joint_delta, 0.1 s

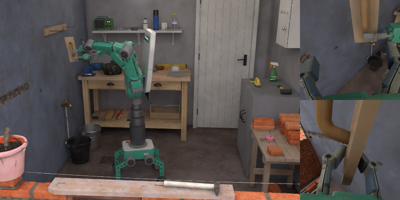R joints 140 33 67 112 -148 -40 120, 581 -58 1305, 88 47 0, 44 -83 -34, 17. L joints 170 19 31 88 18 -33 -43, 538 87 1390, 59 -71 -38, -77 -64 0, 116. Torso joints 236. Base. Camera 288 3126 1881, -13 -94 -30, -99 14 -1

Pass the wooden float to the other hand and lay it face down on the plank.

R441478532491438542522483 L486488527487511513493500 B500500500
